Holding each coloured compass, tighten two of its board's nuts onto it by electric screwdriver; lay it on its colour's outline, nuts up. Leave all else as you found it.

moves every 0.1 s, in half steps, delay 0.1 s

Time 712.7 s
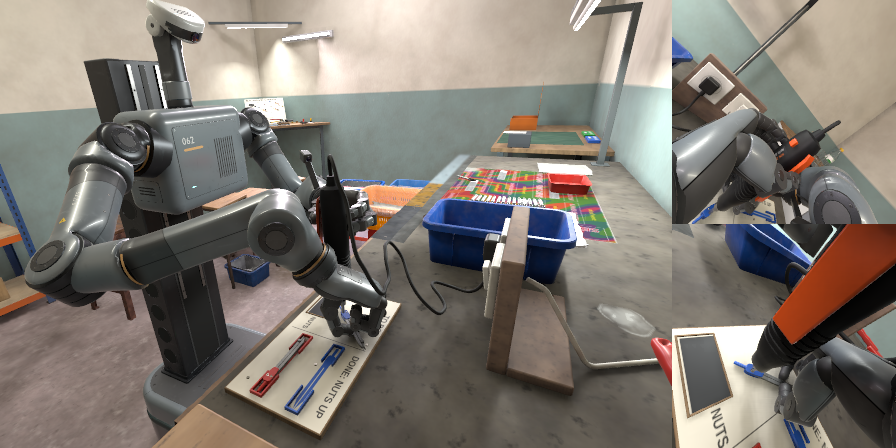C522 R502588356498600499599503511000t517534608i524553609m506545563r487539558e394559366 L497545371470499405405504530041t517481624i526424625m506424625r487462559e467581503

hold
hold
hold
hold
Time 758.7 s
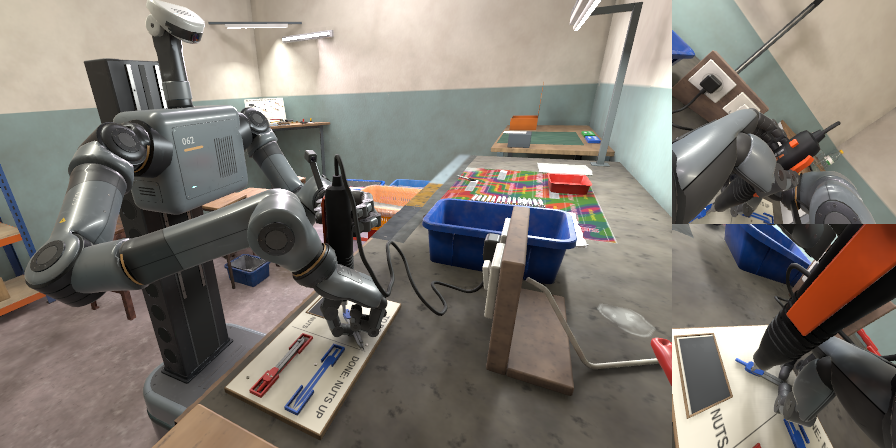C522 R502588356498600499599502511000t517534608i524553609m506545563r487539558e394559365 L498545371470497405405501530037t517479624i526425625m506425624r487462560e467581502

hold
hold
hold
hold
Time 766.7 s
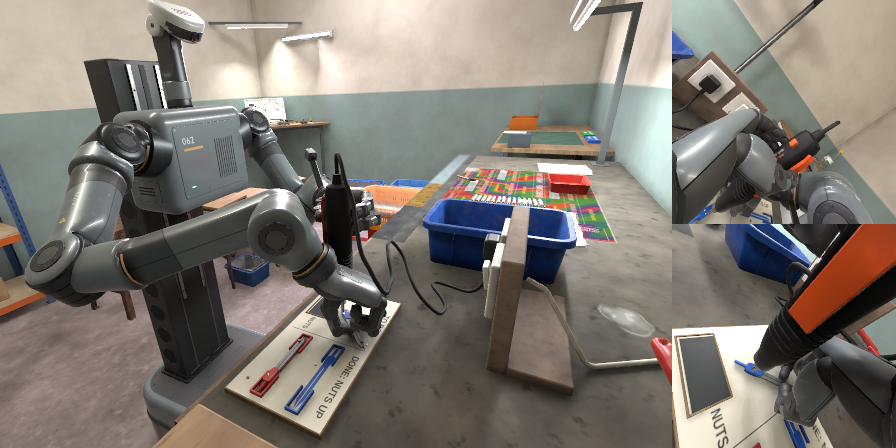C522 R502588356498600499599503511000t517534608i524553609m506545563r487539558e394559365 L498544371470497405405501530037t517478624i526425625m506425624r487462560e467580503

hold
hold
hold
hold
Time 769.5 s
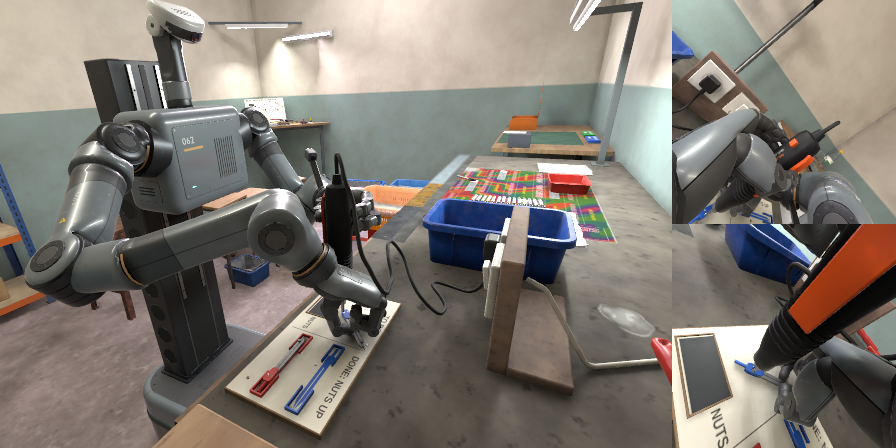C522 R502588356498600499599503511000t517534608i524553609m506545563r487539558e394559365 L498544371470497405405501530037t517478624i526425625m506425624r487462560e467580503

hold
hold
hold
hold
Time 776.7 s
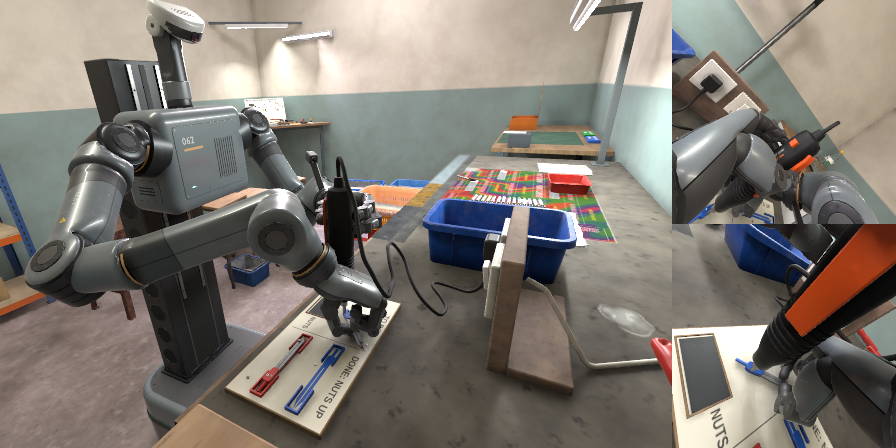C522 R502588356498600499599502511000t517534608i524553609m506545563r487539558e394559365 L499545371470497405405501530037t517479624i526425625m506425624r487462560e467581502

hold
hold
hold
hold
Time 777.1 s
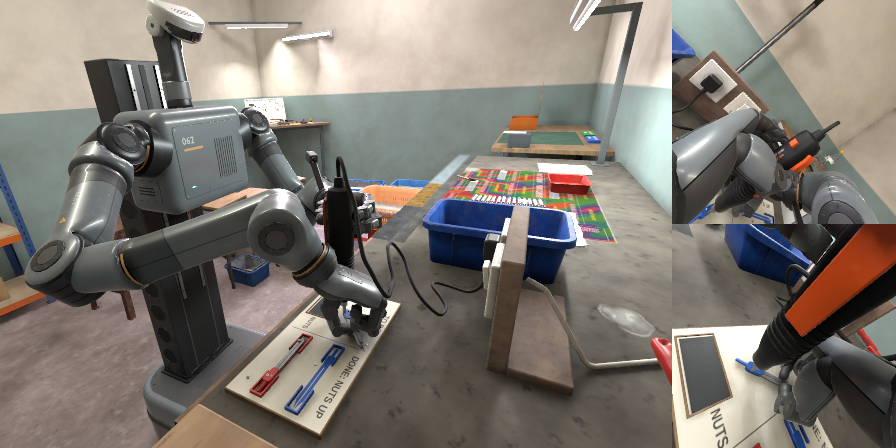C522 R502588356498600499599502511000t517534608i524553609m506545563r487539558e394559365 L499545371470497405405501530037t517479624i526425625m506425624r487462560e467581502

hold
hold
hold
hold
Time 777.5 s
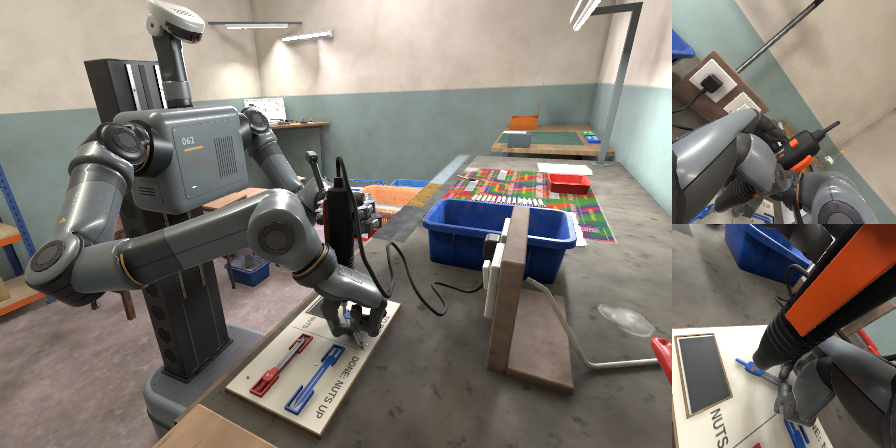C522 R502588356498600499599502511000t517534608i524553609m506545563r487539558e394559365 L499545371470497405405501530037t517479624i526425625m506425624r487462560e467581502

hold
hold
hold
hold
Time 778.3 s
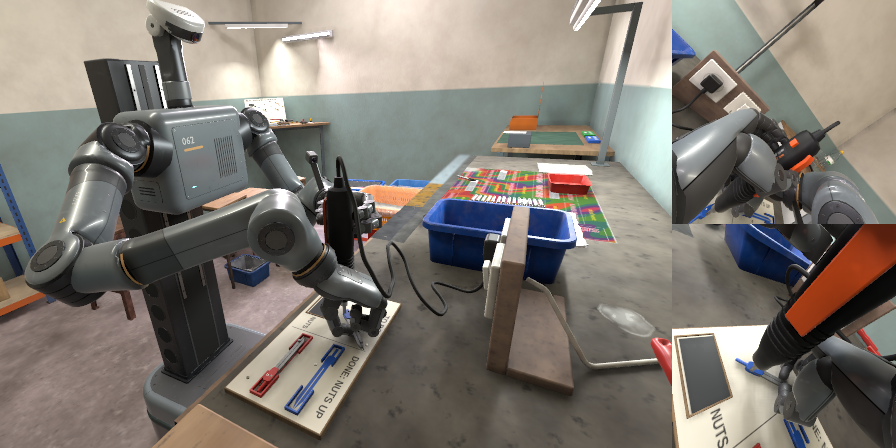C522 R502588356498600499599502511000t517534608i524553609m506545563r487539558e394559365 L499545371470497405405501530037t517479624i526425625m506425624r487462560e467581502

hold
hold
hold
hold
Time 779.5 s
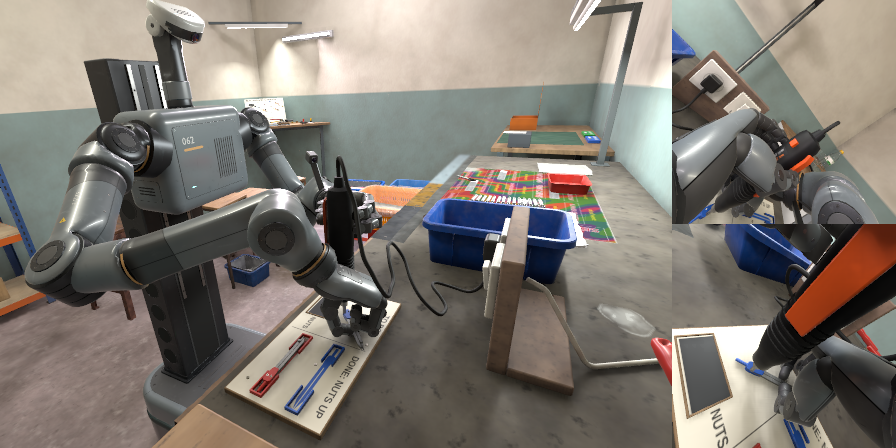C522 R502588356498600499599502511000t517534608i524553609m506545563r487539558e394559365 L499545371470497405405501530037t517479624i526425625m506425624r487462560e467581502

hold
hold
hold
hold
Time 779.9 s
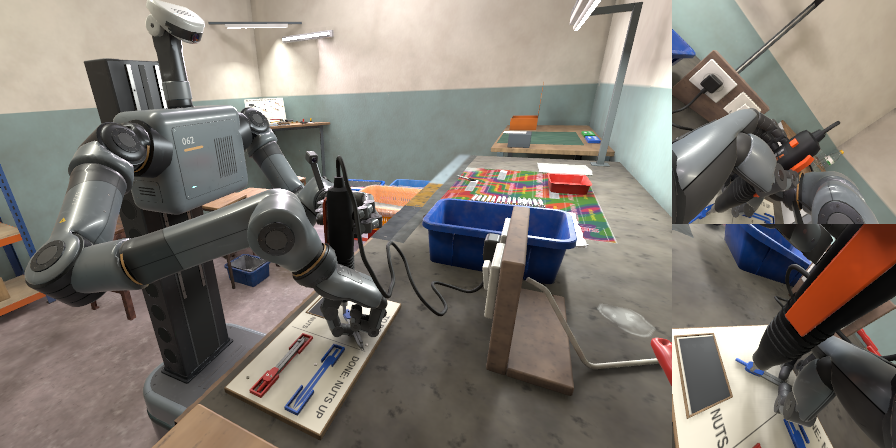C522 R502588356498600499599502511000t517534608i524553609m506545563r487539558e394559365 L499545371470497405405501530037t517479624i526425625m506425624r487462560e467581502

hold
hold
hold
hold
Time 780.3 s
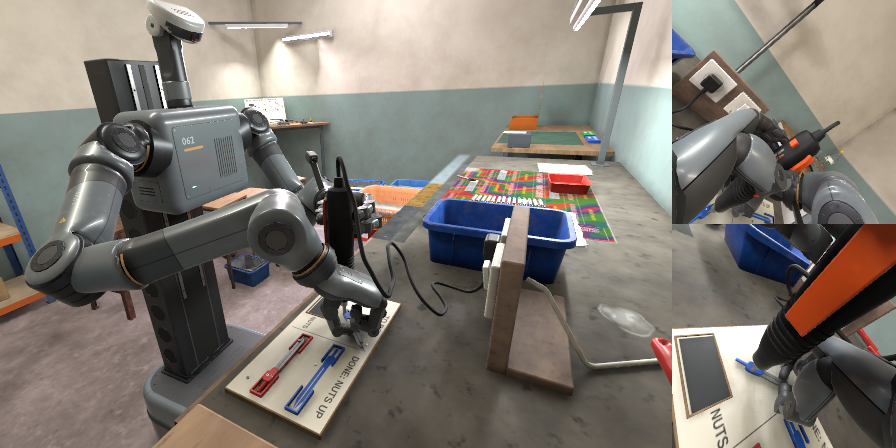C522 R502588356498600499599502511000t517534608i524553609m506545563r487539558e394559365 L499545371470497405405501530037t517479624i526425625m506425624r487462560e467581502

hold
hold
Lt502485497i500503500m500501500r500498507
L498496500t500489499i500504500m500503500r500497506
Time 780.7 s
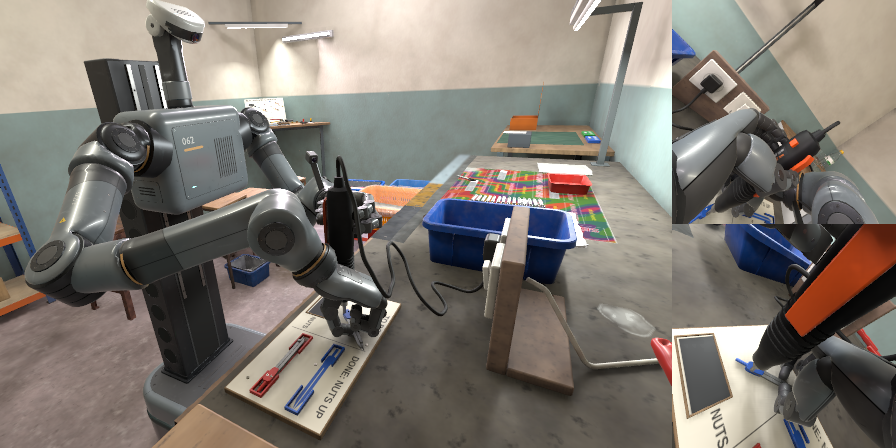C522 R502588356498600499599502511000t517534608i524553609m506545563r487539558e394559365 L499545371470497405405501530040t517479624i526423625m506424624r487462561e467581502

L498492500t501482497i499509499m500508499r500497501
L500488502t501478495i499512498m500511497r500500497
L500488502r500500497
L500490500t503477495r500500497
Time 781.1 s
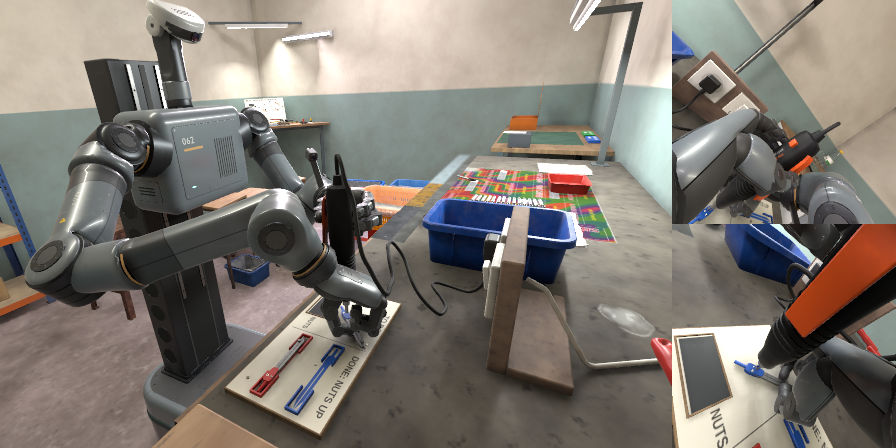C522 R502588356498600499599503511000t517534608i524553609m506545563r487539558e394559365 L499544371470497405405501530040t515480624i526423625m506423625r487460562e468580503

L500490500r500500497
hold
L500494502t504477495r500499497
hold
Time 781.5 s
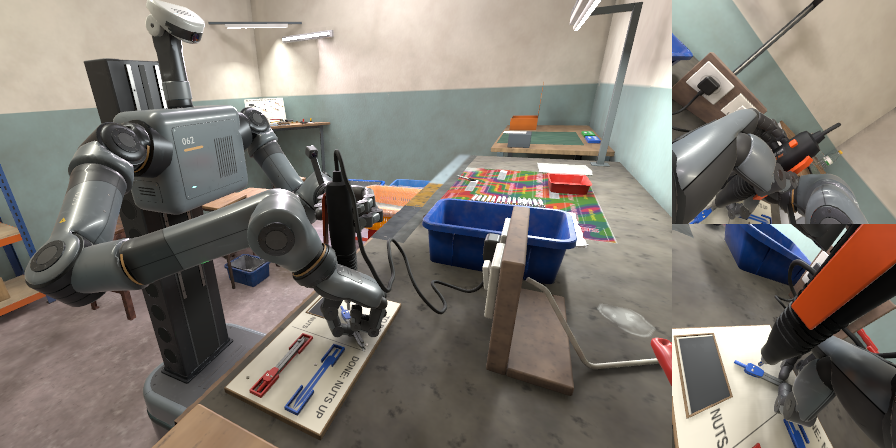C522 R502588356498600499599503511000t517534608i524553609m506545563r487539558e394559365 L499543371470497405405501530040t515480624i526423625m506423625r487459559e468580502

hold
Lt505477494r500499499
hold
hold
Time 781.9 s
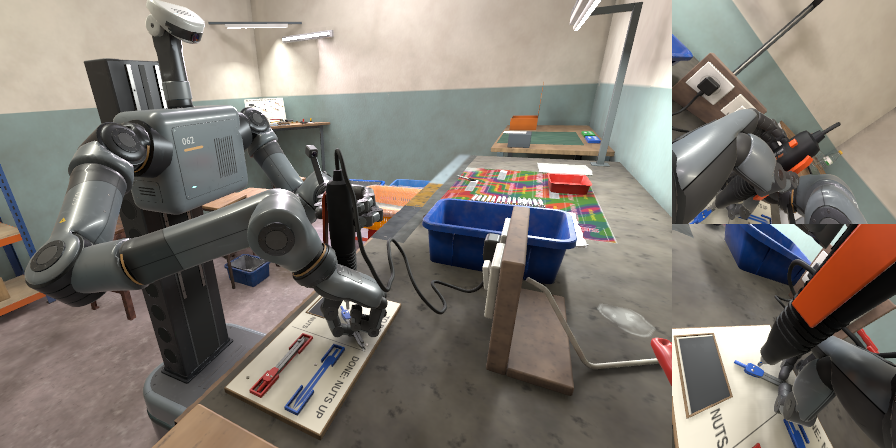C522 R502588356498600499599503511000t517534608i524553609m506545563r487539558e394559365 L499542371470497405405501530040t516480624i526423625m506423625r487458557e468580502

hold
hold
hold
hold
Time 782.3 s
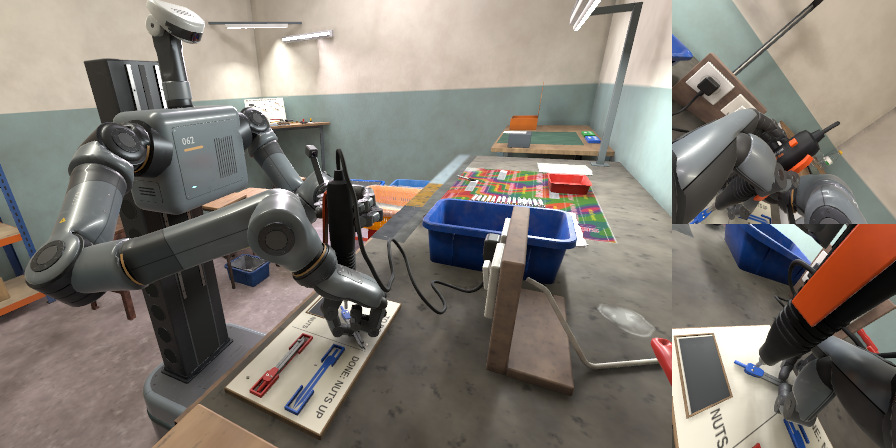C522 R502588356498600499599503511000t517534608i524553609m506545563r487539558e394559365 L499542371470497405405501530040t517480624i526423625m506423625r487458557e468580502

hold
hold
hold
hold
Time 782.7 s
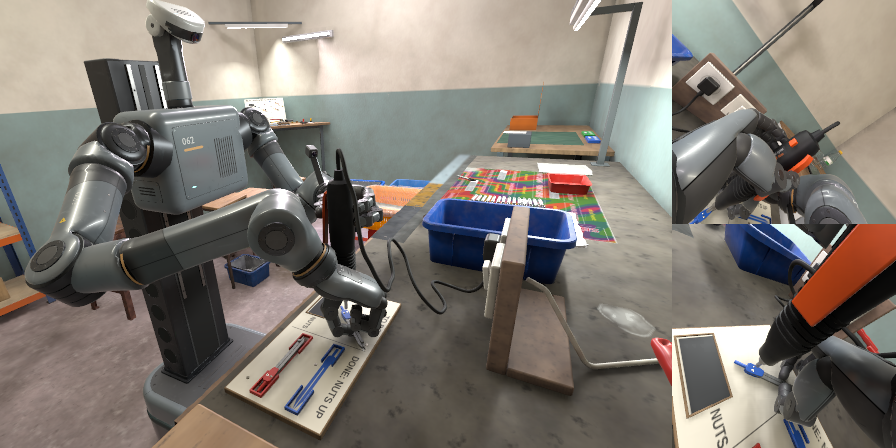C522 R502588356498600499599503511000t517534608i524553609m506545563r487539558e394559365 L499542371470497405405501530040t517480624i526423625m506423625r487458557e468580502

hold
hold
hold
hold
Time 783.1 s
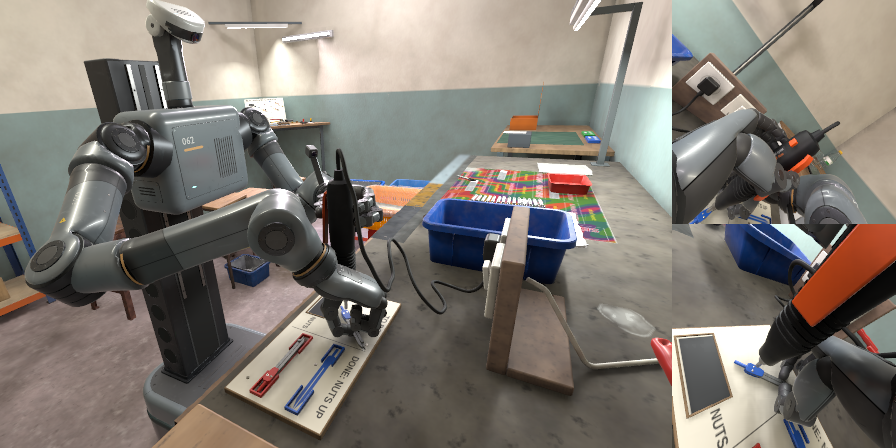C522 R502588356498600499599503511000t517534608i524553609m506545563r487539558e394559365 L499542371470497405405501530040t517480624i526423625m506423625r487458557e468580502

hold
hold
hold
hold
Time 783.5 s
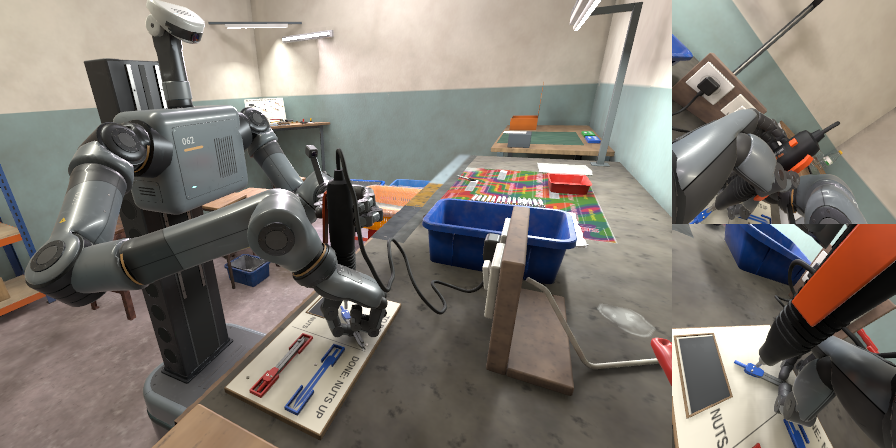C522 R502588356498600499599503511000t517534608i524553609m506545563r487539558e394559365 L499542371470497405405501530040t517480624i526423625m506423625r487458557e468580502

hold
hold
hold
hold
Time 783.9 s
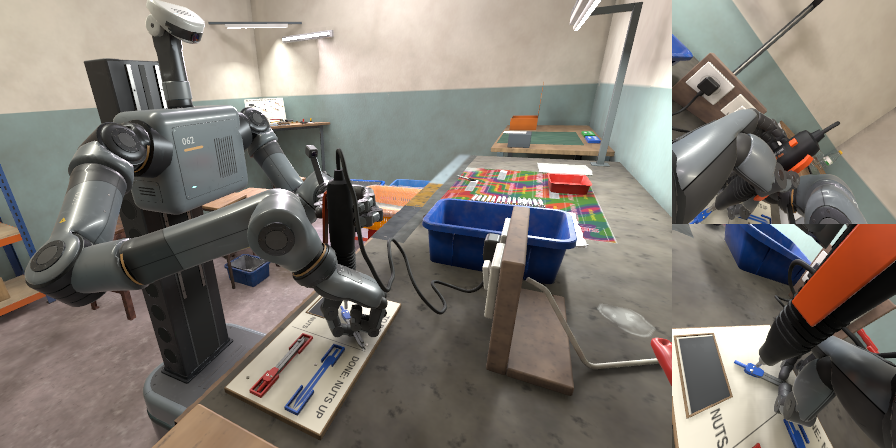C522 R502588356498600499599503511000t517534608i524553609m506545563r487539558e394559365 L499542371470497405405501530040t517480624i526423625m506423625r487458557e468580502

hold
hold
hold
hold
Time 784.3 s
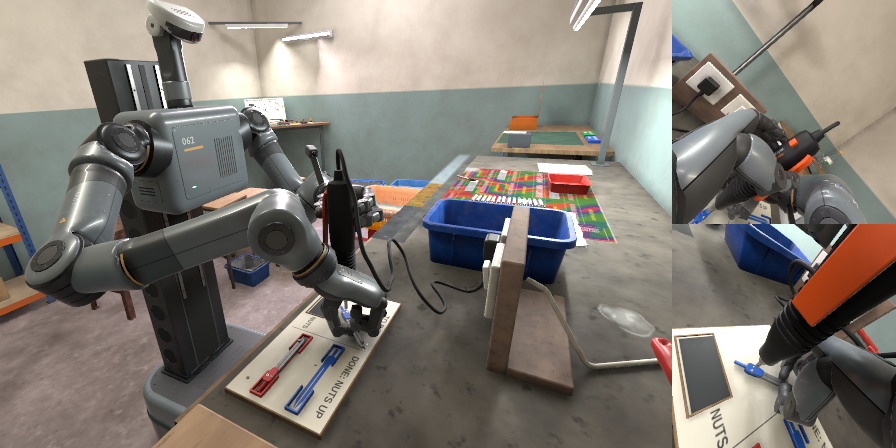C522 R502588356498600499599503511000t517534608i524553609m506545563r487539558e394559365 L499542371470497405405501530040t517480624i526423625m506423625r487458557e468580502

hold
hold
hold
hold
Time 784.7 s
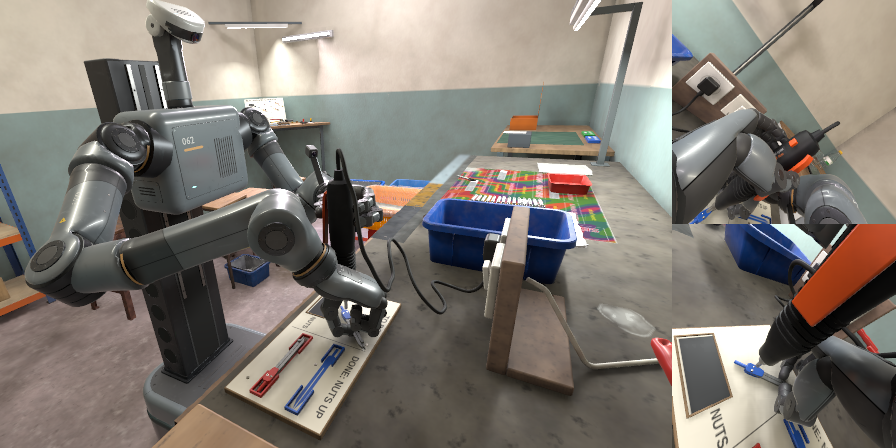C522 R502588356498600499599503511000t517534608i524553609m506545563r487539558e394559365 L499542371470497405405501530040t517480624i526423625m506423625r487458557e468580502

Lt505477495r500499500
hold
hold
hold
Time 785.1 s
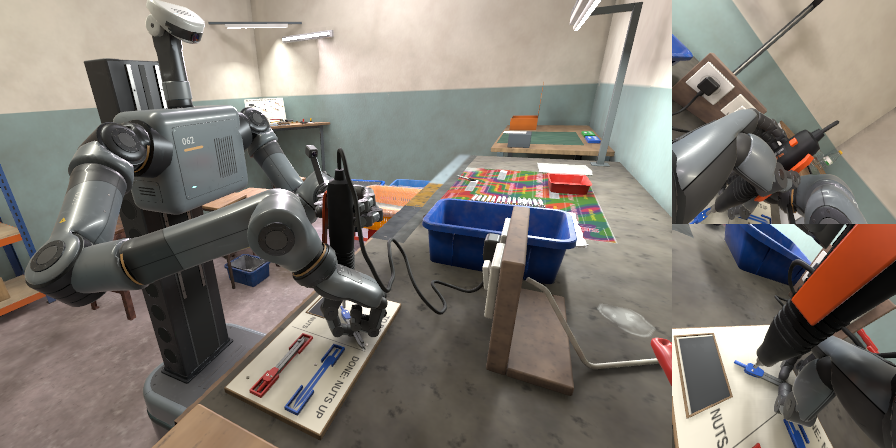C522 R502588356498600499599503511000t517534608i524553609m506545563r487539558e394559365 L499542371470497405405501530040t518480624i526423625m506423624r486457557e468580502

hold
hold
hold
hold
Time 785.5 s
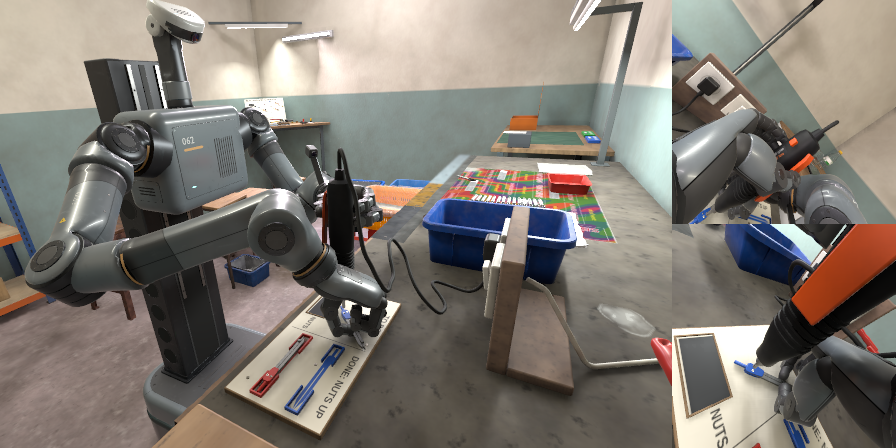C522 R502588356498600499599503511000t517534608i524553609m506545563r487539558e394559365 L499542371470497405405501530040t518480624i526423625m506423624r486457557e468580502

hold
Lt502477495
hold
hold
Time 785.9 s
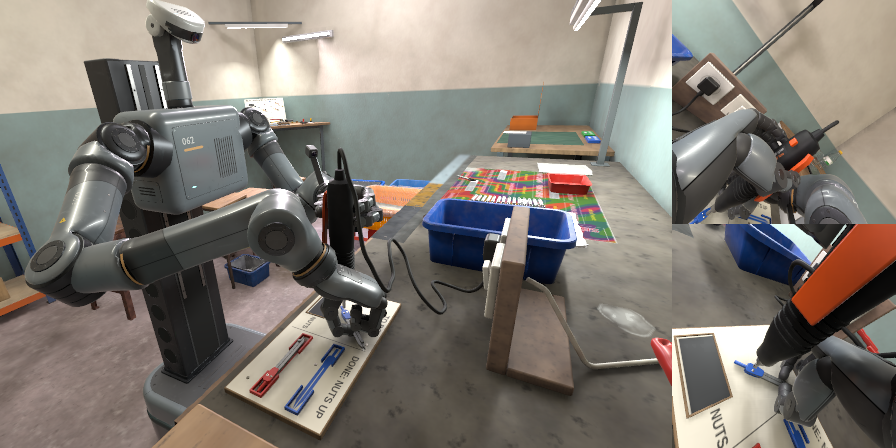C522 R502588356498600499599503511000t517534608i524553609m506545563r487539558e394559365 L499542371470497405405501530040t517480624i526423625m506423625r486457557e468580502

hold
hold
hold
hold
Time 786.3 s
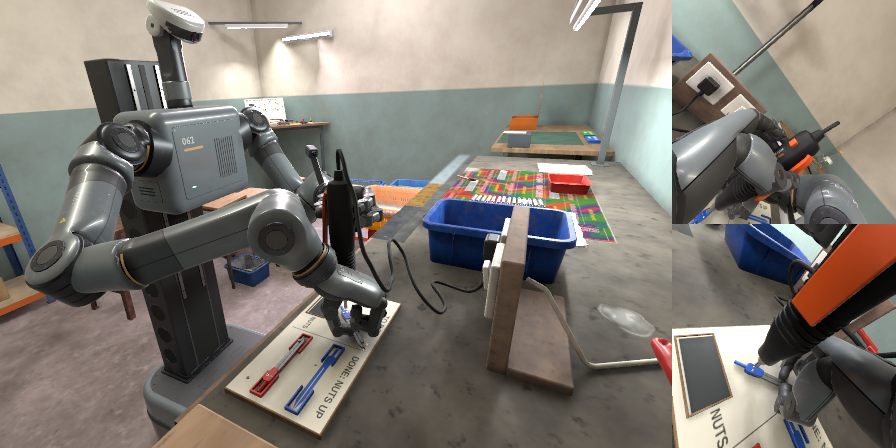C522 R502588356498600499599503511000t517534608i524553609m506545563r487539558e394559365 L499542371470497405405501530040t517480624i526423625m506423625r486457557e468580502

hold
hold
hold
hold
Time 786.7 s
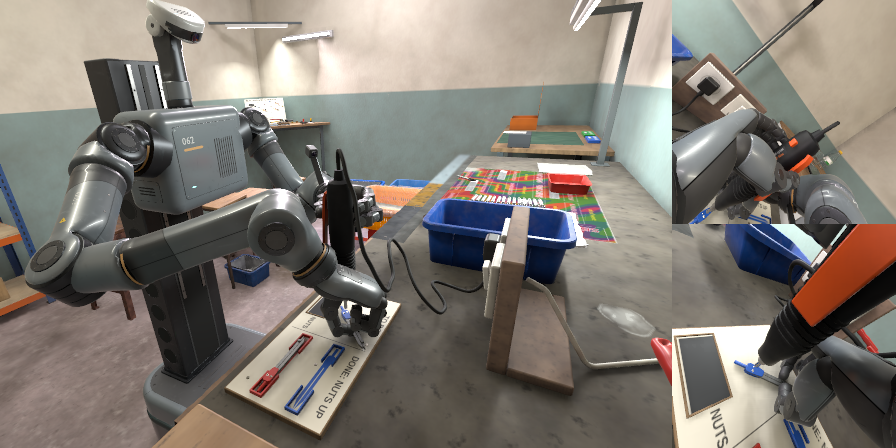C522 R502588356498600499599503511000t517534608i524553609m506545563r487539558e394559365 L499542371470497405405501530040t517480624i526423625m506423625r486457557e468580502

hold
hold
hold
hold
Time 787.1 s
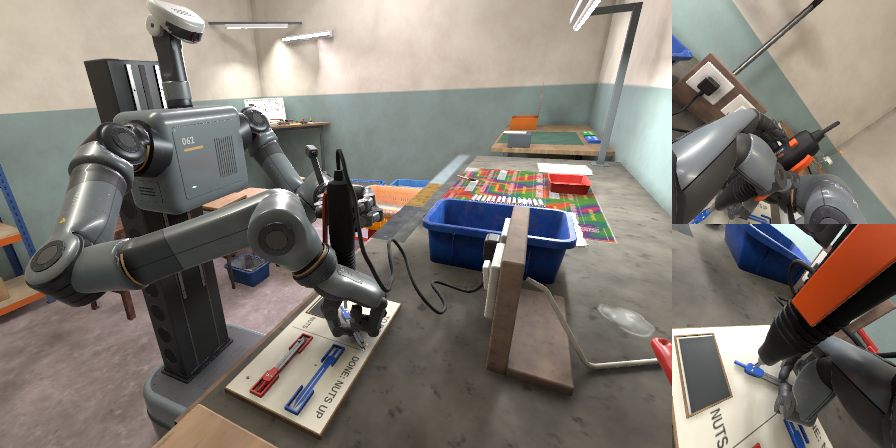C522 R502588356498600499599503511000t517534608i524553609m506545563r487539558e394559365 L499542371470497405405501530040t517480624i526423625m506423625r486457557e468580502

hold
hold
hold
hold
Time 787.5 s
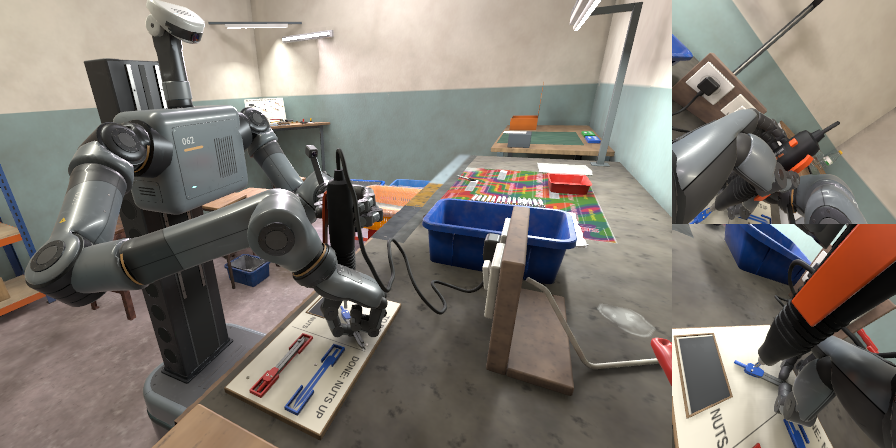C522 R502588356498600499599503511000t517534608i524553609m506545563r487539558e394559365 L499542371470497405405501530040t517480624i526423625m506423625r486457557e468580502

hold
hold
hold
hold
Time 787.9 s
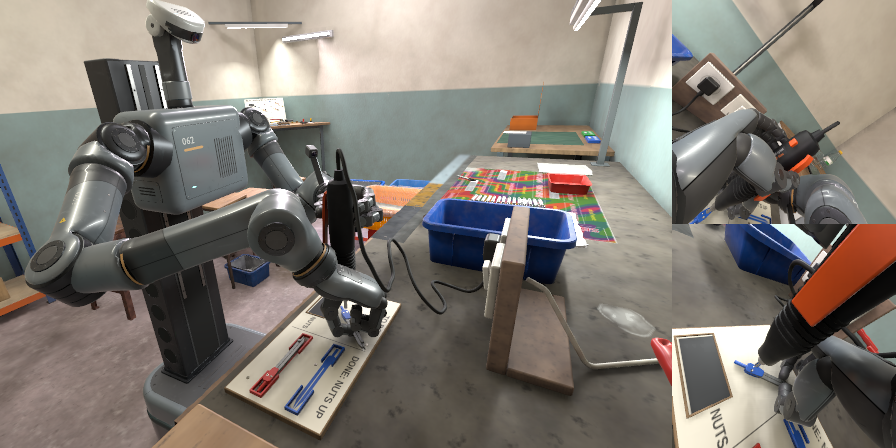C522 R502588356498600499599503511000t517534608i524553609m506545563r487539558e394559365 L499542371470497405405501530040t517480624i526423625m506423625r486457557e468580502

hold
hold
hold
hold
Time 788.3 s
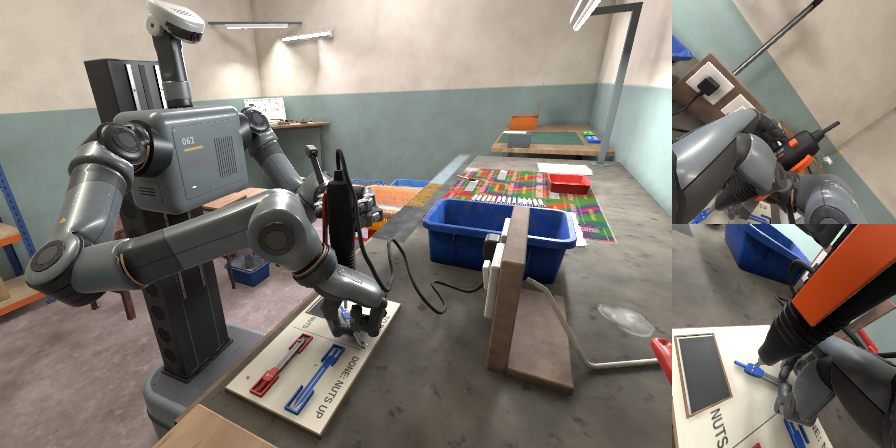C522 R502588356498600499599503511000t517534608i524553609m506545563r487539558e394559365 L499542371470497405405501530040t517480624i526423625m506423625r486457557e468580502

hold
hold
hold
Lt505477495
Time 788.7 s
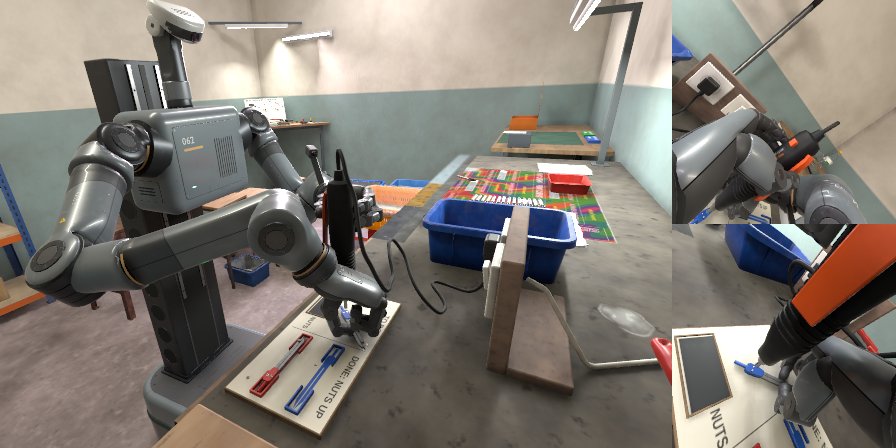C522 R502588356498600499599503511000t517534608i524553609m506545563r487539558e394559365 L499542371470497405405501530040t517480624i526423625m506423625r486457557e468580502

hold
hold
hold
hold
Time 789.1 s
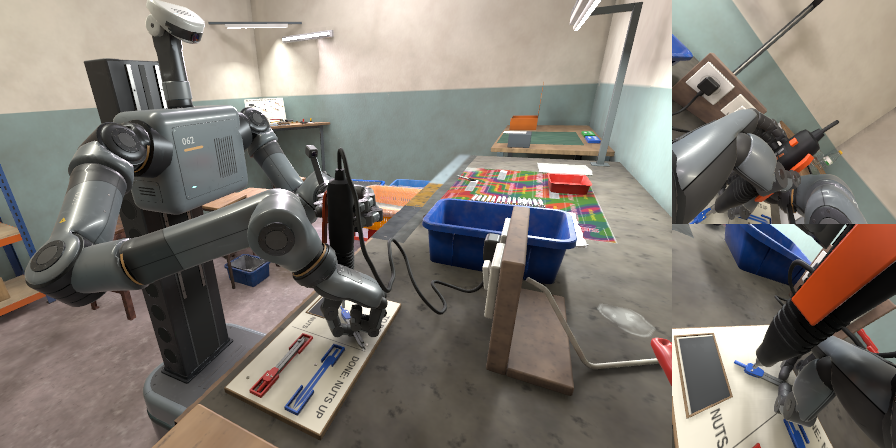C522 R502588356498600499599503511000t517534608i524553609m506545563r487539558e394559365 L499542371470497405405501530040t518480624i526423625m506423624r486457557e468580502

hold
Lt502477495
hold
hold
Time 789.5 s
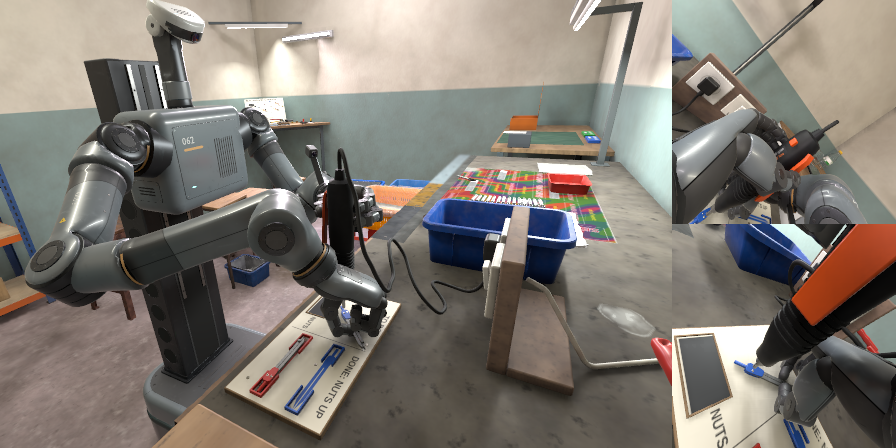C522 R502588356498600499599503511000t517534608i524553609m506545563r487539558e394559365 L499542371470497405405501530040t517480624i526423625m506423624r486457557e468580502

hold
hold
hold
hold
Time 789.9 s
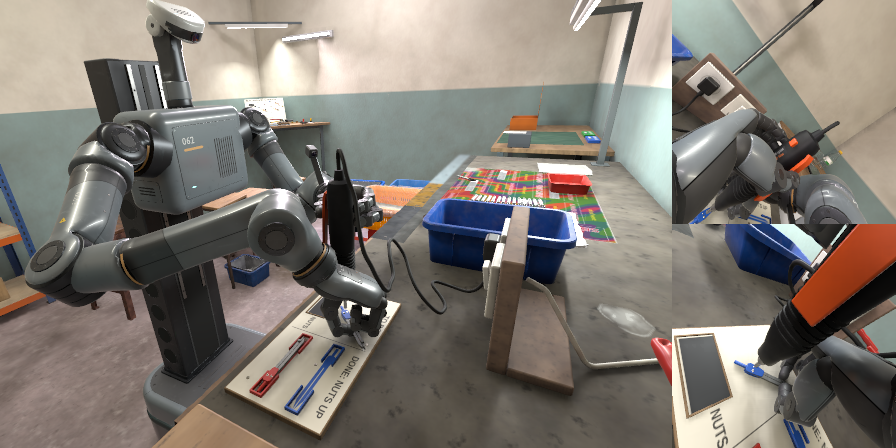C522 R502588356498600499599503511000t517534608i524553609m506545563r487539558e394559365 L499542371470497405405501530040t517480624i526423625m506423624r486457557e468580502

hold
hold
hold
hold
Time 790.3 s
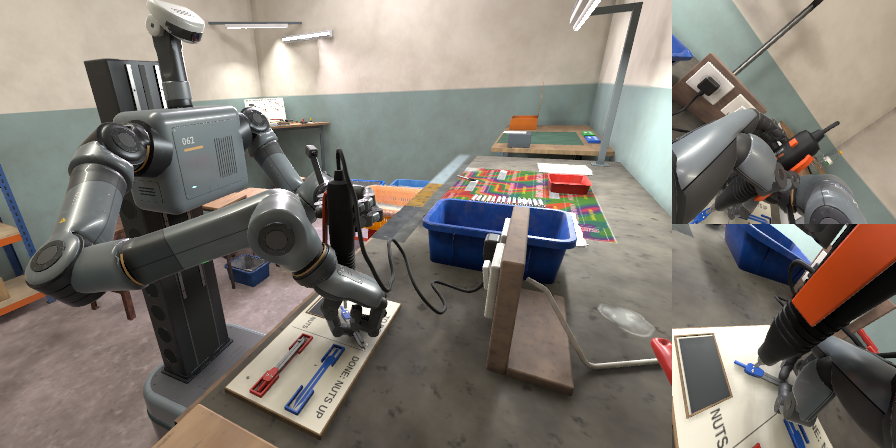C522 R502588356498600499599503511000t517534608i524553609m506545563r487539558e394559365 L499542371470497405405501530040t517480624i526423625m506423624r486457557e468580502

hold
hold
hold
L498486500
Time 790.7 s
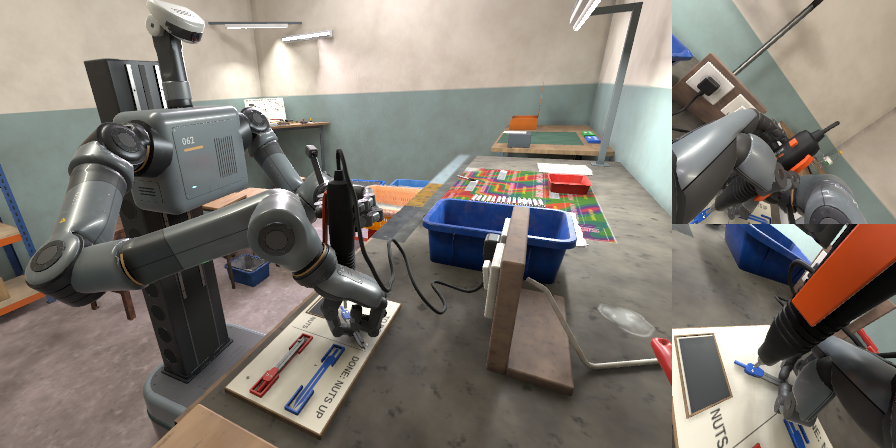C522 R502588356498600499599503511000t517534608i524553609m506545563r487539558e394559365 L499542371470497405405501530040t517480624i526423625m506423624r486457557e468580502

R500498500 L498476500
R500492498 L498476502
R501486492 L500486502
R502486472 L500492502
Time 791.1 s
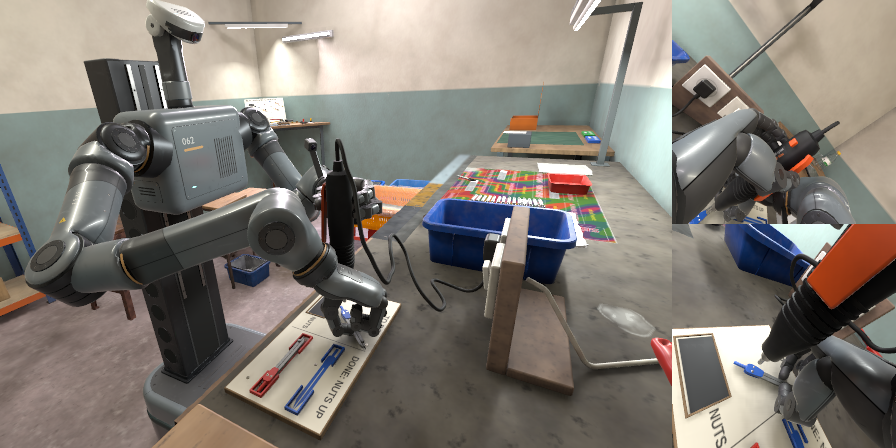C522 R502587355498600499599503511000t517534608i524553609m506545563r487539558e394559365 L499539371470497405405501530040t517480624i526423625m506423624r486457557e470579502

R504494450 L500494498
R506498430 L506498482
R507500420 L513498465
R506498428 L520498450
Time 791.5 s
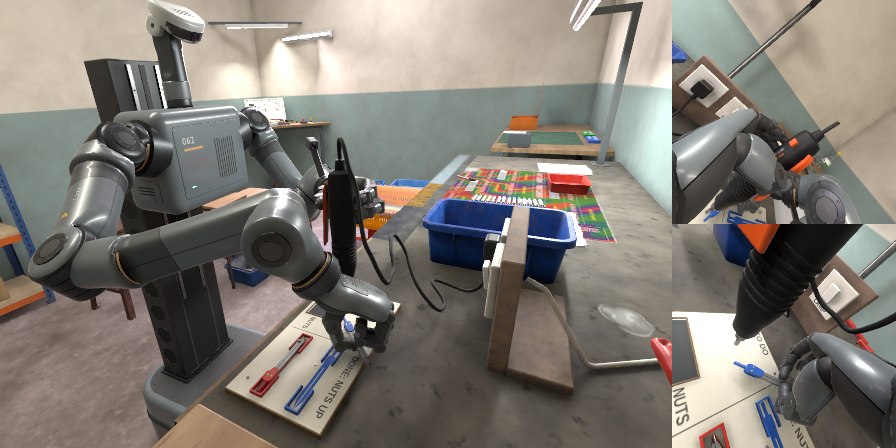C522 R503586341497600499599503511000t517534608i524553609m506545563r487539558e398555364 L500538367470497405405501530040t517480624i526423625m506423624r486457557e470577498

R505500444 L525498442e505466448
R503502466 L523498448e508462455
R501506484 L518500457e505468462
R501504494 L510504473e498480476
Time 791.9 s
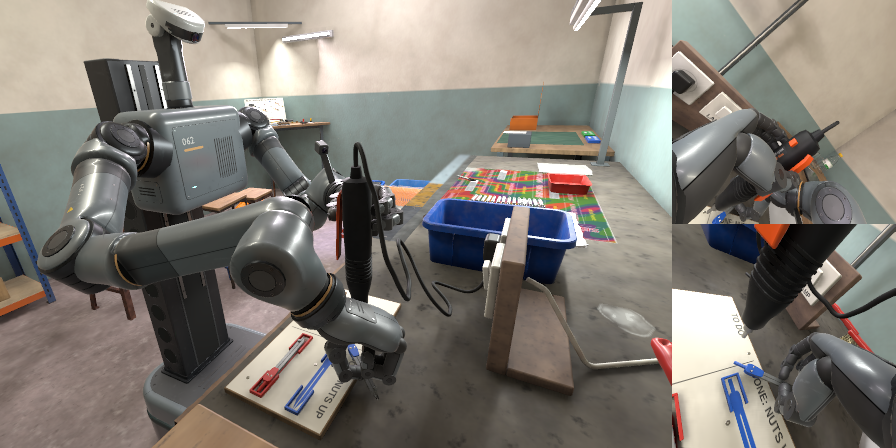C522 R504587333498600500599502511000t517534608i524553609m506545563r487539558e402552364 L505539356469496405405501531040t517480624i526423625m506423624r486457557e471569489

L505510486e495492488
R500498502 Le496498496
hold
hold
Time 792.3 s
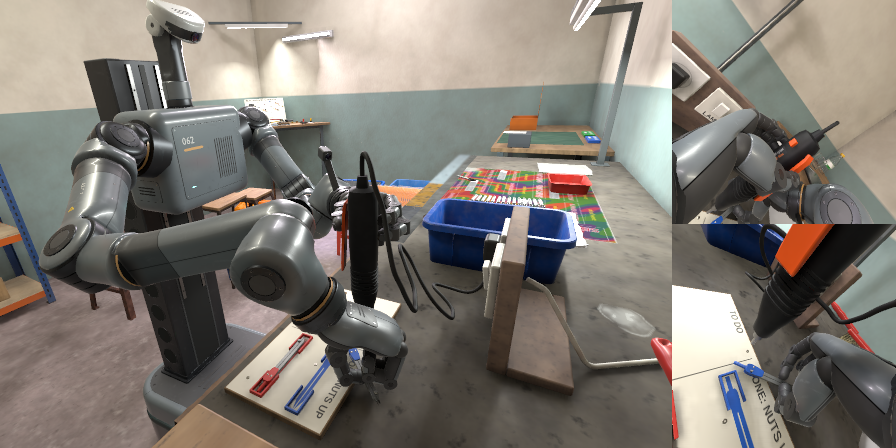C522 R504587332498600499599502511000t517534608i524553609m506545563r487539558e402552364 L506541354470496405405501530040t517480624i526423625m506423624r486457557e470568487

hold
hold
hold
hold
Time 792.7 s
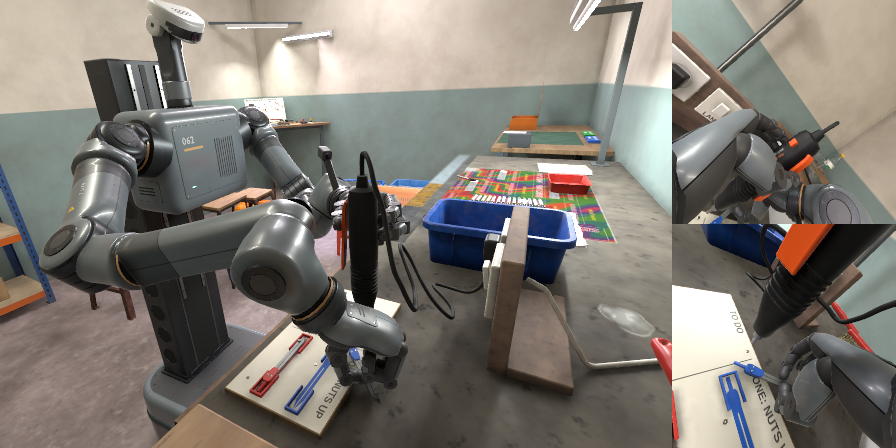C522 R504587332498600499599502511000t517534608i524553609m506545563r487539558e402552364 L506541354470496405405501530040t517480624i526423625m506423624r486457557e470568487

R500500502
R500502500
R500504500
R498504502
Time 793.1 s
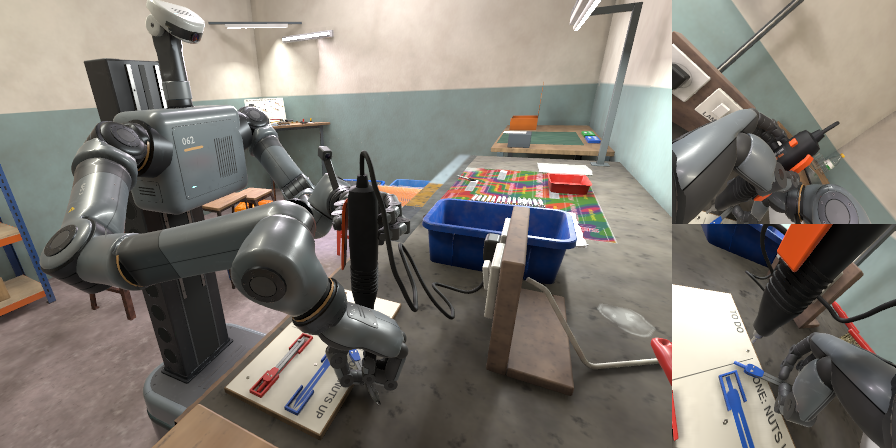C522 R504588332498600499599502511000t517534608i524553609m506545563r487539558e402552365 L506541354470496405405501530040t517480624i526423625m506423624r486457557e470568487

R498504502
R500504500
R500504500
R500504502
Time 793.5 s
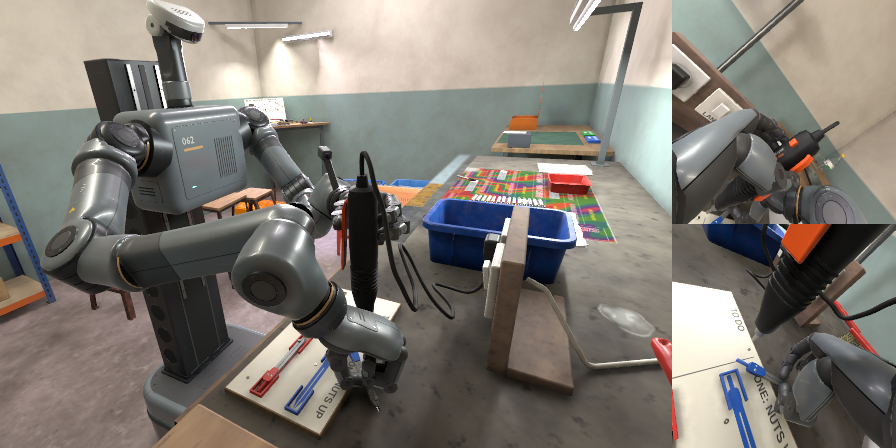C522 R504589332498600499599502511000t517534608i524553609m506545563r487539558e402553365 L506541354470496405405501530040t517480624i526423625m506423624r486457557e470568487

R500498502
hold
hold
Lt505477494m500510498
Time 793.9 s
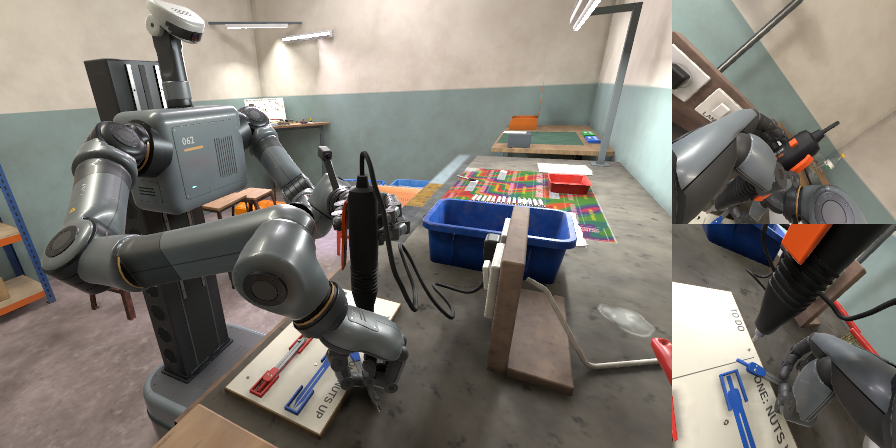C522 R505589333498600499599502511000t517534608i524553609m506545563r487539558e402553365 L506541354470496405405501530040t517480624i526423625m506423624r486457557e470568487

R498498500
hold
hold
hold
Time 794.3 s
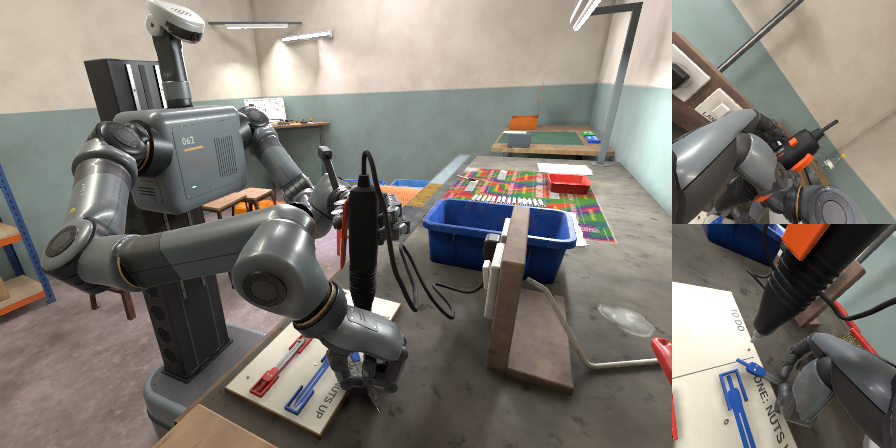C522 R504589332498600499599502511000t517534608i524553609m506545563r487539558e402553365 L506541354470496405405501530040t518479624i526422625m506423625r486457557e470568487

hold
Lt502478495
hold
hold
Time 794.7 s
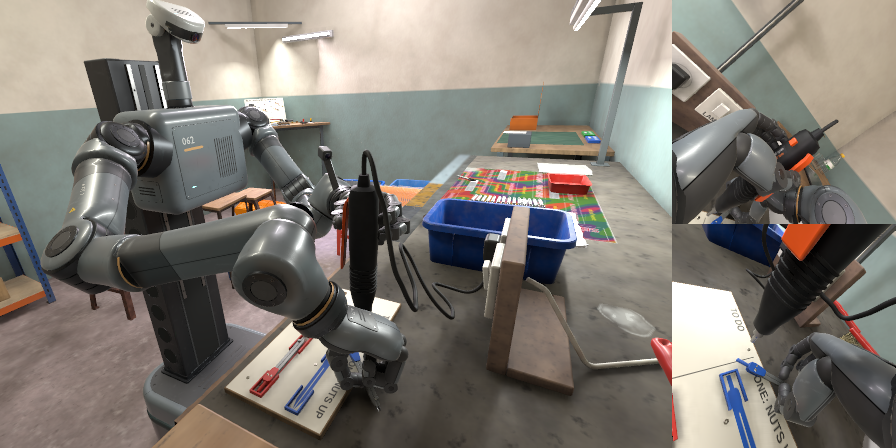C522 R504589332498600499599502511000t517534608i524553609m506545563r487539558e402553365 L506541354470496405405501530040t517479624i526423625m506423625r486457557e470568487

hold
hold
hold
hold
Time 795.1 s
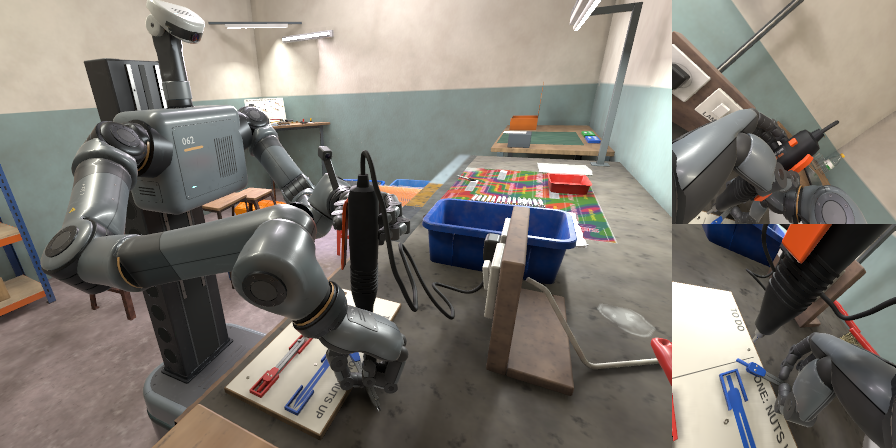C522 R504589332498600499599502511000t517534608i524553609m506545563r487539558e402553365 L506541354470496405405501530040t517479624i526423625m506423625r486457557e470568487

hold
hold
hold
hold
